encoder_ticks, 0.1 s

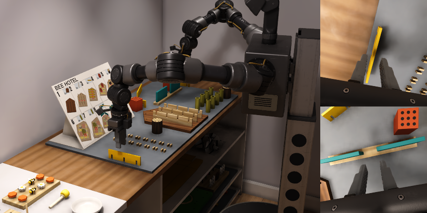R joints 119 46 -125 116 -66 -7 -12, 544 -354 885, 33 -7 -94, -21 -98 0, 26. L joints 111 42 -129 81 -68 19 -64, 576 431 842, 0 0 -100, -19 -98 0, 26. Torso joints 619. Base. Camera -46 2056 1681, 25 -90 -36, -96 -27 0
3405,2573,631,3363,1295,1969,1912,26,3314,2526,581,2968,1270,2268,1320,26,619,0,0,2048

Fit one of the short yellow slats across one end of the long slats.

3405,2573,631,3362,1295,1969,1912,26,3308,2521,581,2960,1273,2268,1320,26,619,0,0,2048
